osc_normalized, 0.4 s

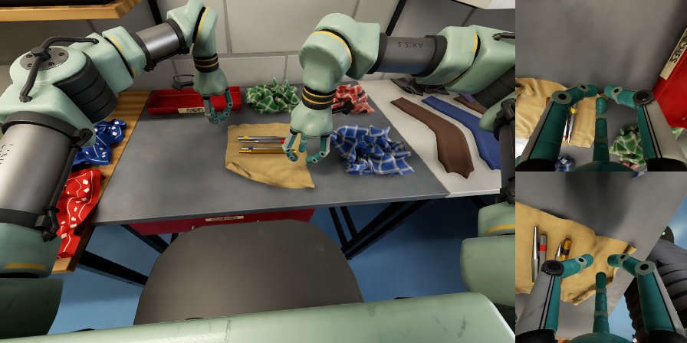R 430 -149 850, 0 0 -100, -97 23 0, 25, tips 0 -22 147, 17 10 146, -18 10 146. L 622 79 839, 0 0 -100, 76 65 0, 12, tips 0 15 146, 12 -7 146, -12 -7 146. Base. Head -5 51. Camera 102 -7 1207, 62 -5 -78, -8 -100 0

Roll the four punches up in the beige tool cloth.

[-0.105, 0.035, -0.025, 0.002, 0.016, -0.015, 0.72, 0.000, 0.015, -0.004, -0.026, -0.014, -0.010, 0.017, -0.012, -0.009, -0.345, -0.102, 0.001, -0.004, 0.003, -0.196, 0.94, 0.000, -0.016, -0.009, -0.015, 0.008, -0.007, 0.016, 0.007, -0.007, 0.000, 0.000, 0.000, 0.000, 0.000]
